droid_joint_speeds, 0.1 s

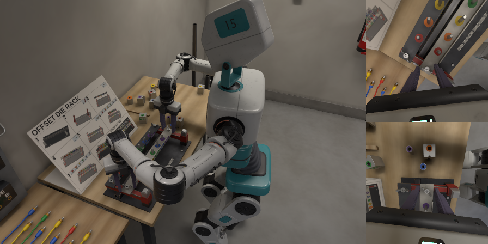R joints 86 24 -82 115 -90 97 -162, 356 -51 81, 0 0 -100, -96 28 0, 48. L joints 118 65 -121 109 -80 82 162, 425 335 81, 0 0 -100, -85 -53 0, 48. Torso joints 312. Base. Camera 28 982 1004, 18 -75 -63, -97 -23 -1

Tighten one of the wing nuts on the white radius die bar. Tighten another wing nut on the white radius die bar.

[0.00, 0.00, 0.00, 0.00, 0.00, 0.00, -0.05, 0.93, 0.00, 0.01, 0.00, 0.00, 0.00, 0.00, 0.03, 0.94, 0.000, 0.000, 0.000, 0.00]
